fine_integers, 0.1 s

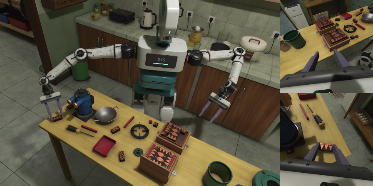R 395 -673 28, 46 34 -82, 60 -80 0, 59. L 392 319 160, 52 -52 -67, -71 -71 0, 66. Base. Camera 1266 -99 1056, -76 -1 -65, -8 99 7
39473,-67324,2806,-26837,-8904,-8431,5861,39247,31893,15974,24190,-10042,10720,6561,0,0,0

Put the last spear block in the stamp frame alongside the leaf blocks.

39473,-67324,3706,-26837,-8913,-8432,4862,39238,31879,15971,24189,-10042,10720,6561,-1,-2,-3
